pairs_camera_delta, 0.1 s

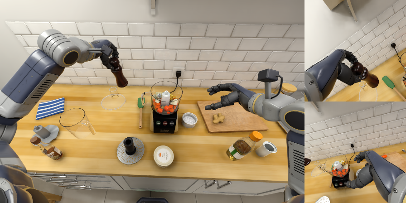R 218 -10 461, -68 24 70, 41 -66 63, 75, tips 15 2 124, 23 91 126, 6 91 125, -10 40 66, -22 39 59. L -170 -173 535, 15 31 94, -14 95 -30, 42, tips 15 -17 124, 24 -74 125, 7 -74 126, -10 -43 56, -22 -42 51. Base. Head 2 46. Camera 656, 0 -69 -72

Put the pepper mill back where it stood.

R: position x=+0 y=+0 z=+0 grip=+1 thumb thumb_x=+0 thumb_y=+0 thumb_z=+0 index index_x=+0 index_y=+0 index_z=+0 middle middle_x=+0 middle_y=+0 middle_z=+0 ring ring_x=+0 ring_y=+0 ring_z=+0 little little_x=+0 little_y=+0 little_z=+0 | L: position x=-41 y=+7 z=+34 rotation rx=-1.1 ry=-3.5 rz=-2.9 grip=-14 thumb thumb_x=+1 thumb_y=-22 thumb_z=-4 index index_x=-1 index_y=+10 index_z=-2 middle middle_x=+0 middle_y=+10 middle_z=-3 ring ring_x=+0 ring_y=+1 ring_z=+0 little little_x=+0 little_y=+0 little_z=+0 | base forward=+0 left=+0 turn_left=+0.0 | head pan=+0.1 tilt=+0.0
